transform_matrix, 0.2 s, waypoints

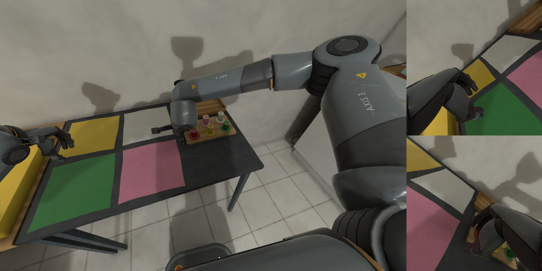R 552 -10 88, 0 0 -100, 100 2 0, 39, tips 17 19 124, 26 75 125, 6 75 125, -13 40 67. L 509 380 147, -1 0 -100, -100 -5 1, 39, tips 17 -20 123, 26 -75 124, 6 -75 124, -13 -40 67. Base. Head -12 48. Camera 128 -16 553, 65 -14 -74, -21 -98 0
right matrix: -0.024 1.000 0.004 0.552 1.000 0.024 -0.002 -0.010 -0.002 0.004 -1.000 0.088; gripper: 0.039; thumb: 0.017 0.019 0.124; index: 0.026 0.075 0.125; middle: 0.006 0.075 0.125; ring: -0.013 0.040 0.067
left matrix: 0.047 -0.999 -0.008 0.509 -0.999 -0.047 0.005 0.380 -0.005 0.008 -1.000 0.147; gripper: 0.039; thumb: 0.017 -0.020 0.123; index: 0.026 -0.075 0.124; middle: 0.006 -0.075 0.124; ring: -0.013 -0.040 0.067
base: 0.000 0.000 0.000
head: -0.208 0.839

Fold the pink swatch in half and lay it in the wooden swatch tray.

right matrix: -0.005 1.000 0.002 0.535 1.000 0.005 -0.003 0.008 -0.003 0.002 -1.000 0.073; gripper: 0.040; index: 0.026 0.076 0.125; middle: 0.006 0.076 0.124; ring: -0.013 0.040 0.066
left matrix: 0.000 -1.000 0.000 0.511 -1.000 0.000 0.000 0.326 0.000 0.000 -1.000 0.110; gripper: 0.040; thumb: 0.017 -0.018 0.124; index: 0.026 -0.075 0.125; middle: 0.006 -0.075 0.125; ring: -0.013 -0.040 0.066
head: -0.207 0.839
